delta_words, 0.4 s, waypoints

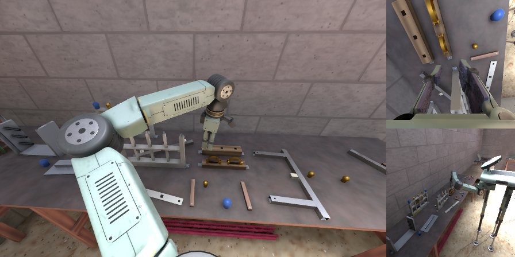R 68 368 432, -7 99 9, -33 7 -94, 38. Base. Head 4 35. Camera 559, 0 57 82, 100 0 0

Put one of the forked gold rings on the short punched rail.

R right 39 down 76 away 27 tipnear 5 ccw 16 tipright 5 B500500500
